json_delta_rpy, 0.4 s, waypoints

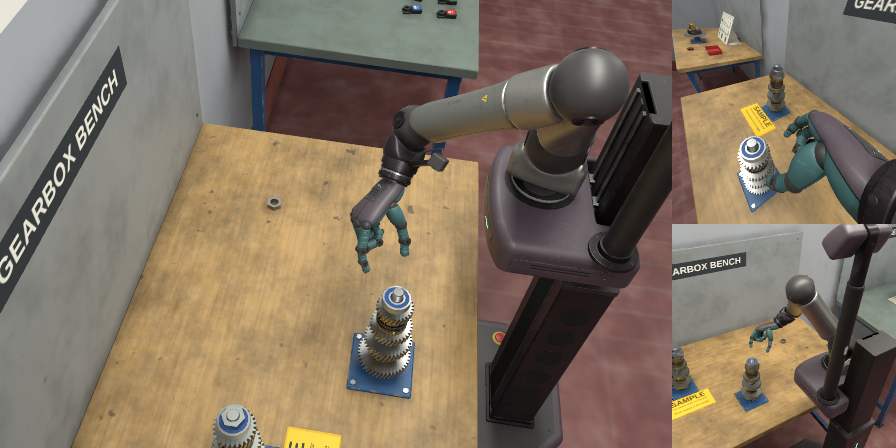R 343 221 288, -31 41 -86, 79 61 0, 44, tips 15 6 125, 15 87 125, 6 44 73, -10 40 62, -22 39 58. Base. Camera 389 967 1236, 4 -65 -76, -99 -14 6

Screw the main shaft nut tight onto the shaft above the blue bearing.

{"arm": {"position": {"x": 48.8, "y": -137.0, "z": -64.6}, "rotation": {"roll": -7.3, "pitch": -5.6, "yaw": -26.9}, "grip": 0.45, "thumb": {"thumb_x": 0.0, "thumb_y": 0.6, "thumb_z": 0.0}, "index": {"index_x": 0.0, "index_y": -0.1, "index_z": 0.0}, "middle": {"middle_x": 0.0, "middle_y": 0.1, "middle_z": 1.4}, "ring": {"ring_x": 0.0, "ring_y": 0.0, "ring_z": 3.6}, "little": {"little_x": 0.0, "little_y": 0.1, "little_z": 1.6}}}
